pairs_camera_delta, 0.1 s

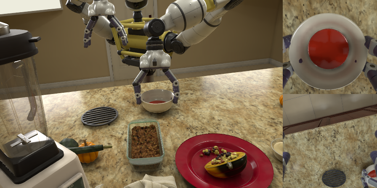R -212 -312 1370, 7 91 42, 99 -3 -10, 202, tips 29 -117 235, 29 116 235, -29 116 235, -29 -116 235. L 75 23 1126, 4 99 16, -99 3 10, 149, tips 30 84 235, 29 -90 235, -29 -83 235, -29 77 235. Camera 557, -7 -91 -42

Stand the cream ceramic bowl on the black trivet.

R: position x=+0 y=+0 z=+0 | L: position x=+0 y=-4 z=-2 rotation rx=-0.1 ry=+0.0 rz=+0.0 grip=-15 thumb thumb_x=+0 thumb_y=-20 thumb_z=+0 index index_x=+0 index_y=+29 index_z=+2 middle middle_x=+0 middle_y=+32 middle_z=-1 ring ring_x=+0 ring_y=-32 ring_z=-2
